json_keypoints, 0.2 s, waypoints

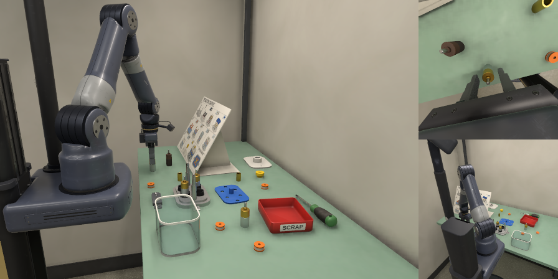R 253 324 871, 0 0 -100, 0 -100 0, 45. Base. Camera 213 -859 1276, 23 94 -27, 97 -23 0
{"arm": {"points": [253.4, 323.9, 990.9, 253.4, 356.2, 870.8, 253.4, 291.4, 870.9]}, "base": [0.0, 0.0, 0.000]}

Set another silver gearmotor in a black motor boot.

{"arm": {"points": [252.5, 322.6, 985.4, 253.1, 356.2, 865.7, 253.0, 291.4, 865.1]}, "base": [0.1, 0.0, 0.000]}
